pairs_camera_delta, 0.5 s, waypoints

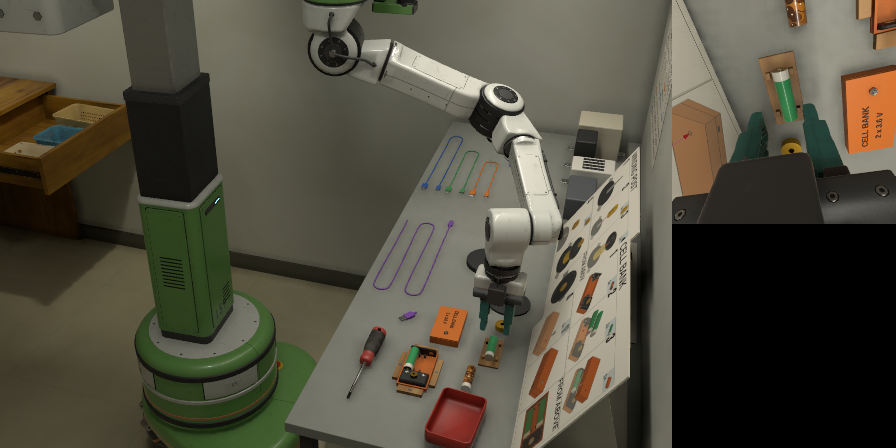R 321 202 1509, 2 87 50, -93 -17 32, 36. Base. Camera 1008, -1 -87 -50

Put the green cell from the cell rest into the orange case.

position x=-3 y=+45 z=+22 rotation rx=+0.0 ry=-1.9 rz=-1.0 | base forward=+0 left=+0 turn_left=+0.0
